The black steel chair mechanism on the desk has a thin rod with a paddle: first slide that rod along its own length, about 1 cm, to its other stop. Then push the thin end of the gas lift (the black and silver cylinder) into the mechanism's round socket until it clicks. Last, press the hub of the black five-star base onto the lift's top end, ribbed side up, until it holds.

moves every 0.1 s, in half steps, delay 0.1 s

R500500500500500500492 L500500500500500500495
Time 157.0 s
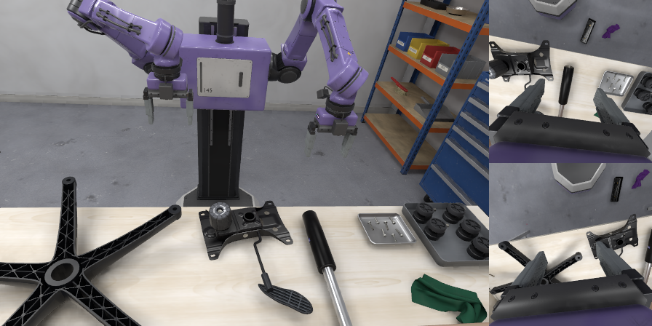C538 R457605433500600500600500508094e392548486 L565616421500600500600500508094e558536500

R508508500498500498500 L494506494498500500500
R520518498496498496483 L484514484494498502491
R540536495492496492500 L469526469488498504500
R556552493490492488480 L457538455484496506487
R574570491486490486500 L443550439478496506500
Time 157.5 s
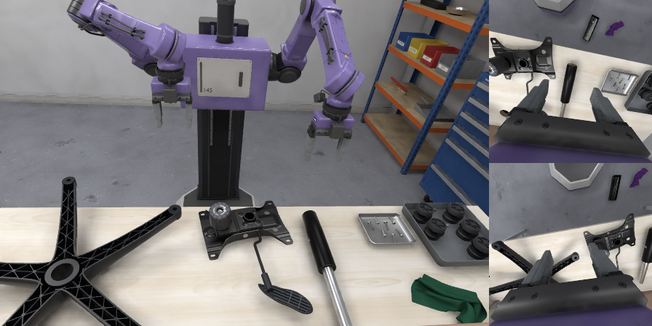C538 R460609432503600497600498510055e392549485 L562618418499600496600502509068e557536499

R586582488482488482479 L433560429474494507488
R596590486480488480500 L424564421470494509500
R600592488478488480480 L420568418470492511488
R602594488478488480500 L420568418470492511500
R602594488476488480493 L420570418470494511497
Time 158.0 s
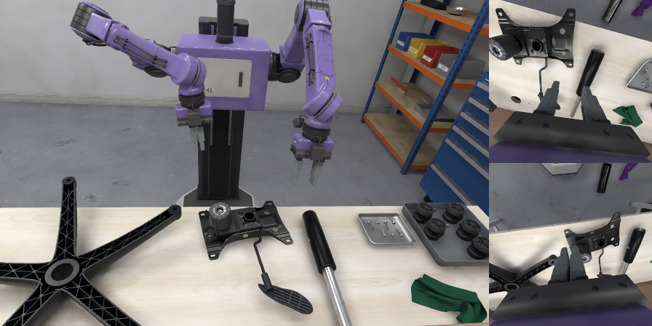C538 R478626430515598485598488518007e397555477 L548631403494597478599509513043e553541492

R602594488476488480500 L420568416468494511500
R602592488476488480500 L418568416468494513500
R602590488476488480500 L418566418468494513500
R600590488476488480500 L422566420470494513500
R590586486480490482500 L437566427476496510500
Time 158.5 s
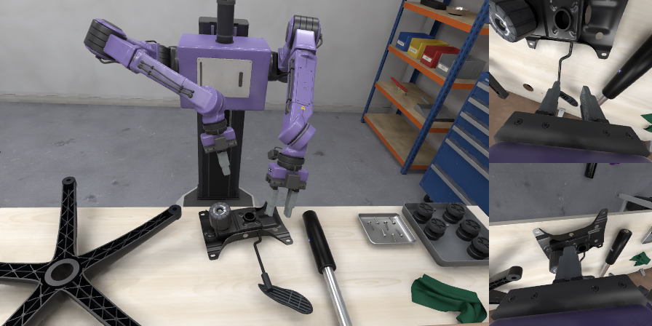C538 R499645427528591471594480529000e408563467 L532645386488590458597520514040e547552482

R574580485484492486500 L455566439484496506500
R554568483 L473560455
R534554483494498496500 L485550468
R518536486 L494532480
R508518492 L496516490
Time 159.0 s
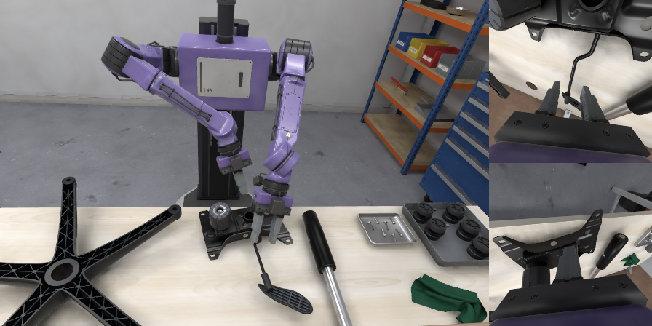C538 R512660423536586465591476535000e420572460 L524658375485586450596525514040e542566473

hold
hold
hold
R500502500 L500502500498500500497
R502514500 L500512492
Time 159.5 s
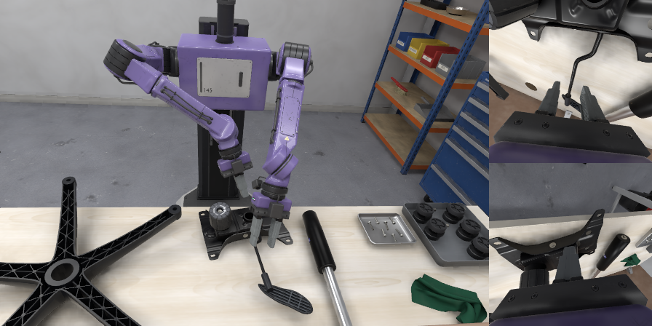C538 R513662423536586464591476535000e422574460 L523659374485585450596525514039e542568472

R502530498 L498526486500500500495
R502548498 L494542476
R502558496 L491550470
R502556498 L491548472
R502544500 L494538478
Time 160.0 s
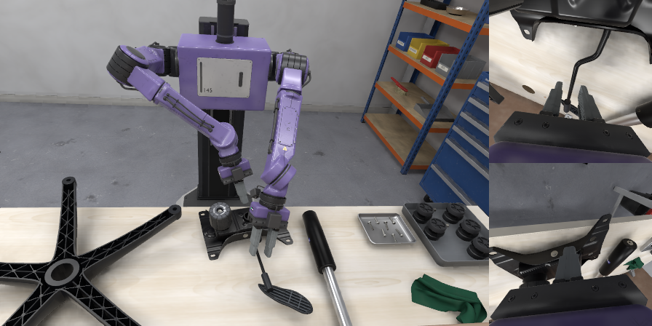C538 R513670422536586464591477535000e423577459 L522666370485585450596525514032e541575470

R500526502 L496522488
L498510494498500500497
L500502498498500500497
hold
R500500500
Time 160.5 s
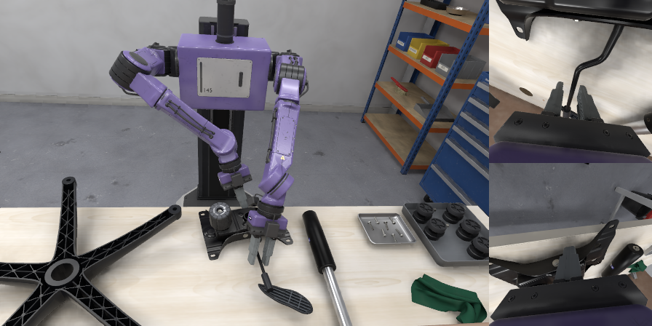C538 R513674422536586464591476535000e425581458 L522670368485585450596525514029e540582468

L500500500500500500471
hold
hold
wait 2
L498498506
L496498514
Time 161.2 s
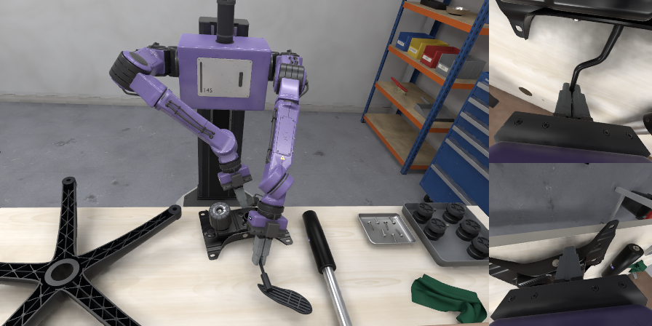C538 R513674422536586464591476535000e425581458 L522670368486585450596525515007e540582468

R502500496 L492498520
R502498494 L491498526
R504498490 L491498528
R504496486 L491498526
R504498484 L490500524
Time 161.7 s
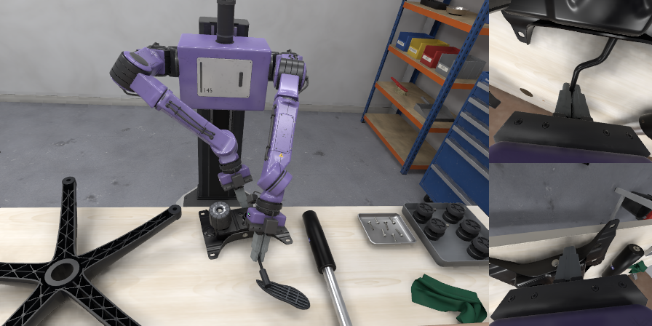C538 R514674422536586465591476535000e425581458 L521670371486585449596525515007e540579469

R504496482 L490500524
L491500526
hold
hold
hold
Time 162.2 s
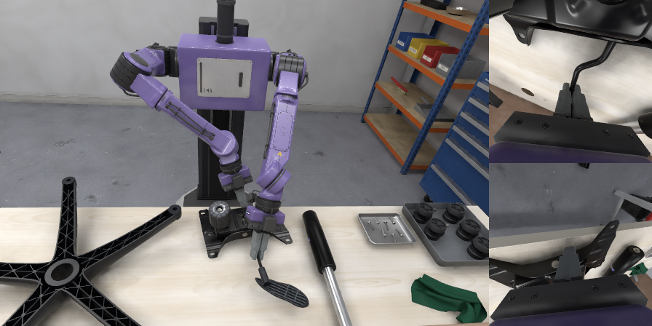C538 R514675423536587467591476535000e426581458 L520669371486584448596525514007e539577470

R502494478
hold
R502494480 L494502518
R502494486 L496502514
R500496494 L496500510504502500523
R498498504 L498498504
R496490512 L500488504
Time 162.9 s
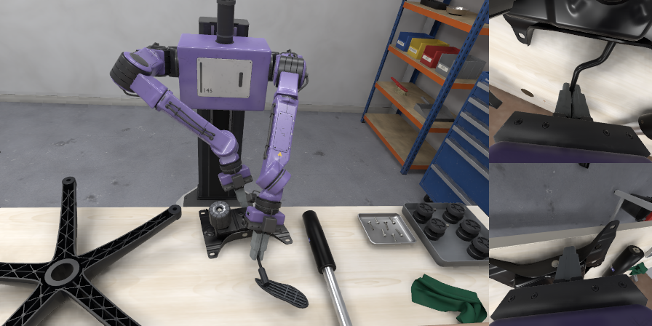C538 R514675423536587466591476535000e425581458 L520670372486585449596525514012e539577469

R496476516 L506478506
R492450508500502498500 L512464520502500500503
R484426506502506498500 L523444534
R472420501504514494510 L549442537502502494520
R458436493508528492509 L583458534506504488500
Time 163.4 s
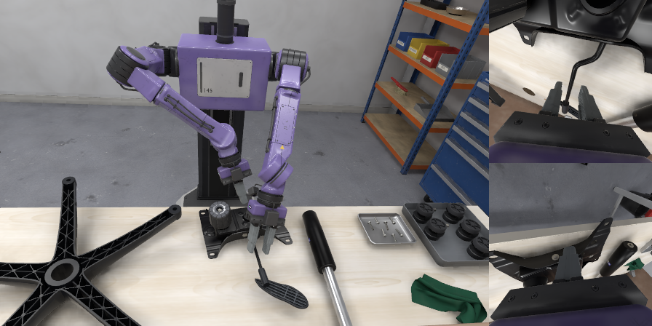C538 R512668424536586464591476534000e423576459 L522665375486585450596524514033e540571471

R446458485512538488507 L613478526510506482521
R440474479516542486500 L630488519512506480500
R436478477516544484506 L634494511512508480504
R436478479516544484500 L634500507510506480500
R434476479514544484506 L624508502510506482500
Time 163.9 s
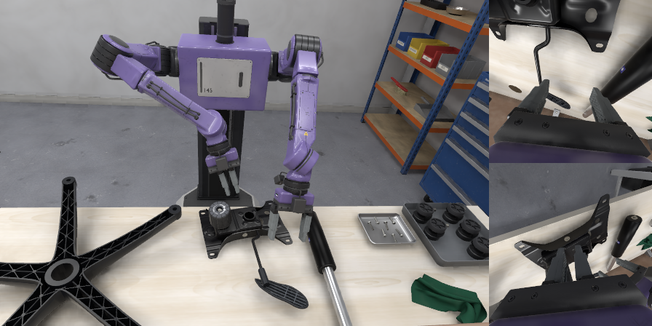C538 R502658422535586462594466509019e411572462 L543659380494589455598513511078e549563475

R436478479516544484500 L610520498508504484500
R434478477516544484506 L588524494506504488500
R434480477516544484500 L566522493504502492500
R432480477514544484505 L542516495502502494500
R432480477514544484500 L522508498
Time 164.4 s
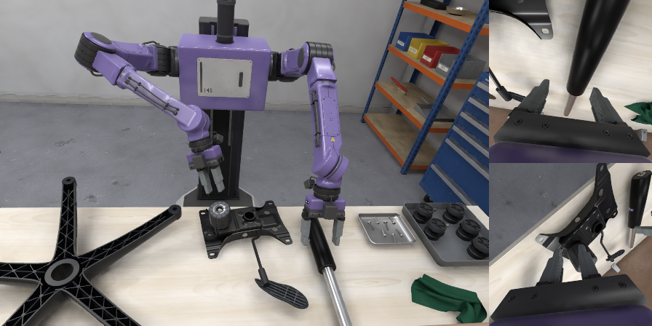C538 R488653417533586461586456476031e398572466 L565662379501591460600502508078e558567473

R432482477514544484506
R431482475512544484500
R429484473512544484506 L500498500
R429484473512546482500
R429484473514546482506
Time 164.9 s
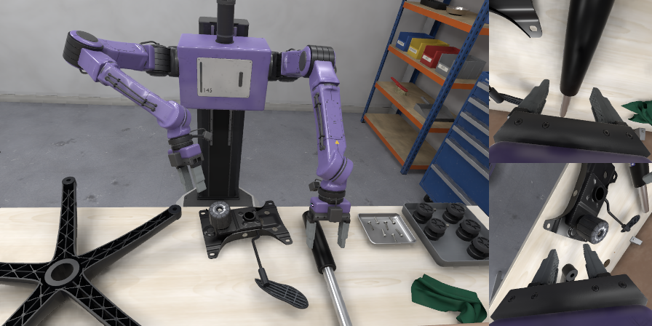C538 R474650412531586459568450446048e387573472 L568663379503592460600501508078e559569472

R431486473514544482500
R431486473512544482506
R431488471512544482500
R431490473512544482506
R429492471512544482500
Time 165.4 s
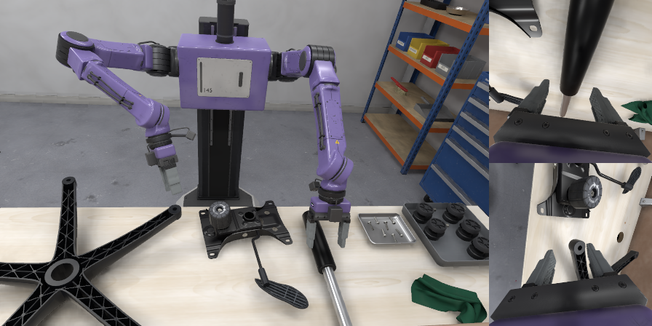C538 R459647407529586457540448424060e378576478 L568663379502592460600501508078e559569472

R429494471512544482506
R429494471512544482500
R431496471512544482506
R431498471510544482500
R433500469510544480503
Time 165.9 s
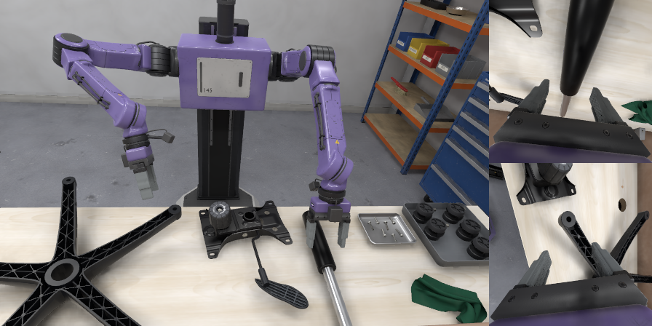C538 R445645401527586456506452412078e372579483 L568663379502592460600501508078e559569472

R433500469510544480500
R433502467510544480500
R433504467510544480500
R433506469510544480500
R433508469510544480500
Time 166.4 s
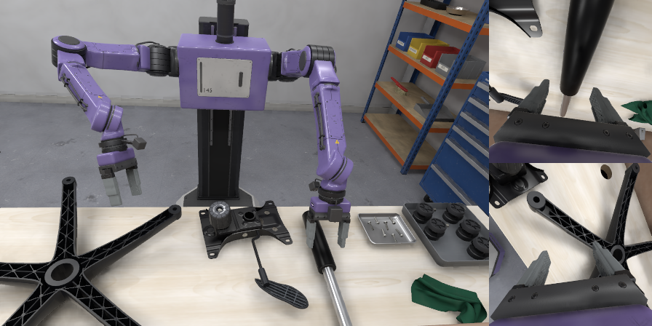C538 R431646394525585454472461413081e369582486 L568663379503592460600501508078e559569472

R433510467510544480500
R435514467508544480500
R437516467508544480500
R439518467508544480500
R439518467508542478500
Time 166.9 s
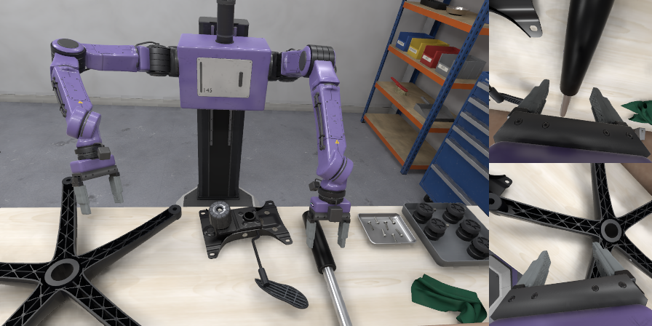C538 R417648388522585452440473425081e367584488 L568663379503592460600501508078e559569472

R439520465508542478500
R439524465508542478500
R441528465508544480500
R445528467508542480500
R453528471506538482500
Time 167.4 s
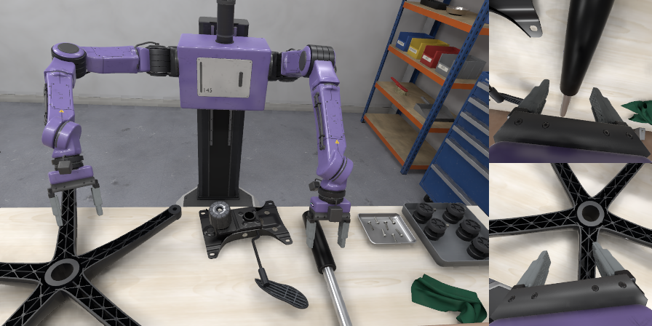C538 R404653381521584450417488446081e368587486 L568663379503592460600501508078e559569472

R461522475504530484500
R470516481504522488500
R480510488502514492500
hold
R496502498500504500500
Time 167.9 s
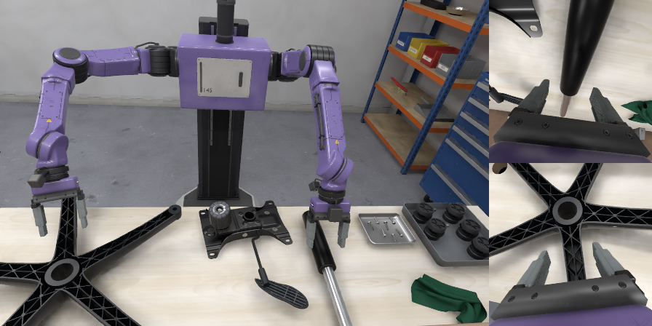C538 R396657376519584449407500464081e370590483 L568663379503592460600501508078e559569472

R500500500
hold
hold
L500516494500500500497
L502532486
